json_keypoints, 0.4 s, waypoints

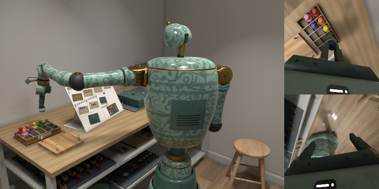R 351 -215 691, 0 0 -100, 0 -100 0, 110. L 189 794 1015, 0 17 -98, 100 -3 0, 17. Base. Camera -1297 373 1573, 94 -11 -32, -11 -99 2
{"right": {"points": [351.0, -215.4, 811.0, 350.6, -150.5, 690.9, 350.6, -280.5, 691.0]}, "left": {"points": [188.9, 773.3, 1133.0, 208.1, 793.5, 1014.8, 170.8, 794.6, 1014.8]}, "base": [0.0, 0.0, 0.000]}

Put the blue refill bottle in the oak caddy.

{"right": {"points": [350.9, -215.0, 810.4, 350.9, -149.9, 690.4, 350.9, -279.9, 690.4]}, "left": {"points": [130.5, 788.8, 1097.1, 140.8, 808.7, 978.8, 120.6, 809.0, 978.8]}, "base": [-0.3, 0.3, 0.000]}
